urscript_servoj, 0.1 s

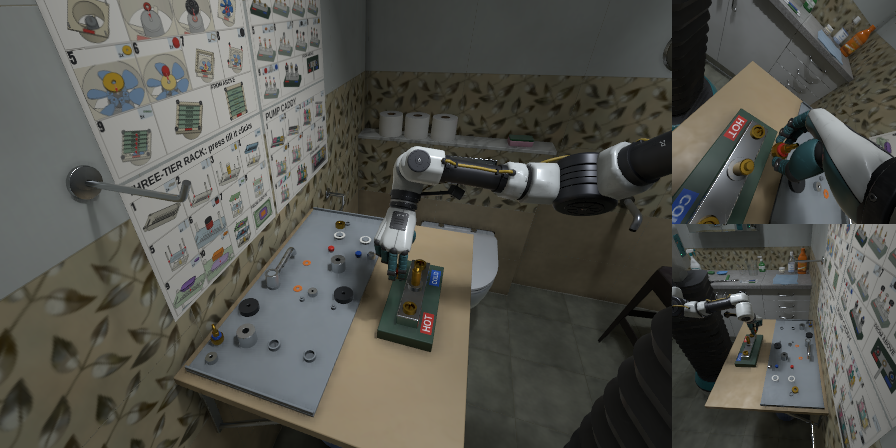R joints 14 40 84 75 -89 -75, 421 -389 132, 1 -1 -100, 29 96 -1, 19, tips 15 30 124, 24 64 125, 6 64 125, -10 43 56, -22 42 51. Torso joints 448. Base. Camera 497 196 638, 9 -83 -55, -100 -8 -3
servoj([0.2395, 0.7028, 1.4598, 1.3029, -1.5491, -1.3094])
rq_move(205)
set_thumb([0.015, 0.030, 0.124])
set_index([0.024, 0.064, 0.125])
set_middle([0.006, 0.064, 0.125])
set_ring([-0.010, 0.043, 0.056])
set_little([-0.022, 0.042, 0.051])
set_torso([0.448])
set_base([0.000, 0.000, 0.0000])

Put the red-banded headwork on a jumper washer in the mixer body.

servoj([0.2847, 0.6033, 1.4602, 1.2415, -1.7742, -1.5319])
rq_move(245)
set_thumb([0.017, 0.051, 0.118])
set_index([0.022, 0.054, 0.121])
set_middle([0.006, 0.052, 0.121])
set_ring([-0.011, 0.042, 0.056])
set_little([-0.021, 0.041, 0.051])
set_base([0.000, 0.000, -0.0001])
